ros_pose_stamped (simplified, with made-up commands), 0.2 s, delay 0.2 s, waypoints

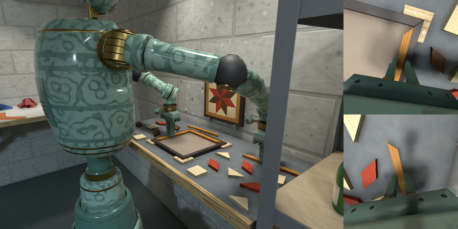R 498 -453 881, 0 0 -100, 100 9 0, 19. L 363 -17 891, 0 0 -100, 1 100 0, 23. Base. Camera -226 -869 1275, 55 79 -26, 81 -58 -2
right_pose: {position: {x: 0.4981, y: -0.4527, z: 0.8812}, orientation: {x: 0.673, y: 0.740, z: 0.001, w: 0.001}}
right_gripper: {position: 0.0189}
left_pose: {position: {x: 0.3630, y: -0.0169, z: 0.8915}, orientation: {x: -0.005, y: -1.000, z: 0.001, w: 0.001}}
left_gripper: {position: 0.0228}
base: {forward: 0.0000, left: 0.0000, turn_left: 0.000}

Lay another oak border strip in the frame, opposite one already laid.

right_pose: {position: {x: 0.4976, y: -0.4519, z: 0.8927}, orientation: {x: 0.674, y: 0.739, z: -0.001, w: -0.001}}
right_gripper: {position: 0.0168}
left_pose: {position: {x: 0.3635, y: -0.0171, z: 0.8981}, orientation: {x: -0.001, y: -1.000, z: 0.000, w: 0.000}}
base: {forward: 0.0002, left: 0.0001, turn_left: 0.000}
